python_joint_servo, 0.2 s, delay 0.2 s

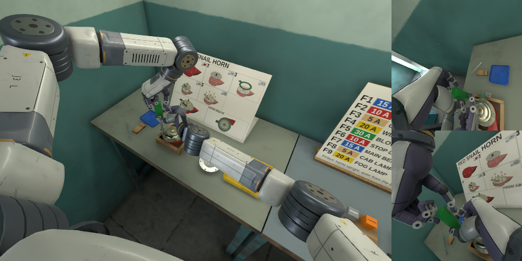R joints 55 -13 -84 61 -10 -22 146, 540 365 165, -3 95 -31, 100 3 0, 11, tips 15 27 124, 15 63 125, 7 43 69, -10 40 62, -21 39 56. L joints 103 44 -116 85 88 -109 158, 538 373 207, 0 0 -100, 51 -86 0, 24, tips 15 -20 124, 15 -74 126, 7 -43 73, -10 -41 65, -21 -39 59. Torso joints 776. Base. Head 24 48. Camera 122 32 646, 61 27 -74, 41 -91 0
right.servo_j([0.959, -0.227, -1.470, 1.068, -0.171, -0.392, 2.548])
right.gripper.move(0.011)
right.move_thumb(0.015, 0.027, 0.124)
right.move_index(0.015, 0.063, 0.125)
right.move_middle(0.007, 0.043, 0.069)
right.move_ring(-0.010, 0.040, 0.062)
right.move_little(-0.021, 0.039, 0.056)
left.servo_j([1.801, 0.768, -2.031, 1.491, 1.530, -1.894, 2.758])
left.gripper.move(0.024)
left.move_thumb(0.015, -0.020, 0.124)
left.move_index(0.015, -0.074, 0.126)
left.move_middle(0.007, -0.043, 0.073)
left.move_ring(-0.010, -0.041, 0.065)
left.move_little(-0.021, -0.039, 0.059)
torso.move(0.776)
base.move(0.000, 0.000, 0.000)
head.move(0.420, 0.838)

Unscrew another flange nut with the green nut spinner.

right.servo_j([0.959, -0.227, -1.470, 1.069, -0.172, -0.393, 2.547])
right.gripper.move(0.000)
right.move_thumb(0.016, 0.040, 0.121)
right.move_index(0.017, 0.050, 0.121)
right.move_middle(0.007, 0.043, 0.065)
right.move_ring(-0.009, 0.040, 0.058)
right.move_little(-0.021, 0.040, 0.053)
left.servo_j([1.873, 0.878, -2.086, 1.756, 1.259, -1.727, 2.369])
left.move_index(0.015, -0.073, 0.126)
left.move_middle(0.006, -0.044, 0.074)
left.move_ring(-0.010, -0.040, 0.066)
head.move(0.418, 0.837)
